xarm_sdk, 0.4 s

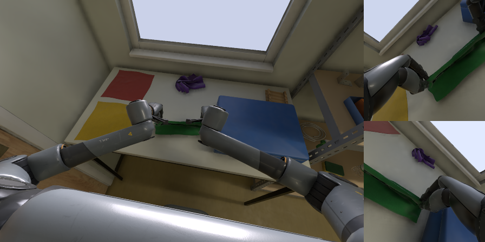R 538 -21 858, 0 0 -100, 100 8 0, 0, tips 16 40 125, 24 51 125, 6 52 125, -13 48 121. L 508 193 869, -1 1 -100, -100 0 1, 0, tips 16 -40 123, 24 -54 124, 6 -51 124, -13 -47 121. Base. Head 10 56. Camera 120 12 1477, 55 10 -83, 17 -99 0
right.set_servo_cartesian([537.6, -21.1, 858.5, -179.9, -0.3, 94.3])
right.set_gripper_position(0)
right.move_thumb(15.8, 39.6, 124.6)
right.move_index(23.8, 51.2, 125.1)
right.move_middle(5.6, 52.2, 125.3)
right.move_ring(-12.6, 47.9, 121.2)
left.set_servo_cartesian([507.8, 193.5, 869.3, 179.3, 0.7, -89.9])
left.set_gripper_position(0)
left.move_thumb(16.5, -40.4, 122.6)
left.move_index(24.1, -54.0, 124.4)
left.move_middle(5.6, -50.7, 123.7)
left.move_ring(-12.6, -47.5, 120.9)
base.move(0.0, 0.0, 0.0)
head.move(9.9, 56.0)

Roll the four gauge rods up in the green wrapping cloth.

right.set_servo_cartesian([534.8, -21.5, 859.4, -179.9, -0.2, 94.3])
right.set_gripper_position(3)
right.move_thumb(20.2, 70.2, 110.9)
right.move_index(21.9, 33.5, 117.6)
right.move_middle(5.6, 42.4, 120.4)
right.move_ring(-13.1, 48.3, 121.1)
left.set_servo_cartesian([503.8, 193.8, 869.2, 179.3, 0.7, -89.9])
left.move_thumb(19.7, -62.4, 112.8)
left.move_index(23.2, -40.3, 118.3)
left.move_middle(5.6, -45.2, 121.1)
left.move_ring(-12.7, -47.4, 120.9)
base.move(-0.1, 0.0, 0.0)
